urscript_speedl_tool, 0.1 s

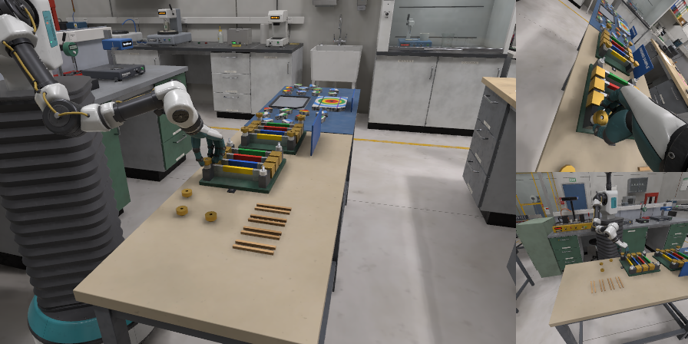R -169 450 1039, 0 100 0, 56 0 83, 24, tips 15 29 124, 21 68 125, 4 67 124, -12 64 121, -28 66 110. Base. Camera 1381, -1 43 90, 100 1 0

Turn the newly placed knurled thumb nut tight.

speedl(in_tool([0.001, -0.006, 0.000, 0.00, 0.02, 0.17]), a=5)
rq_move(234)
set_thumb([0.000, 0.000, 0.000])
set_index([0.000, 0.000, 0.000])
set_middle([0.000, 0.000, 0.000])
set_ring([0.000, 0.000, 0.000])
set_little([0.000, 0.000, 0.000])
set_base([0.000, 0.000, 0.00])
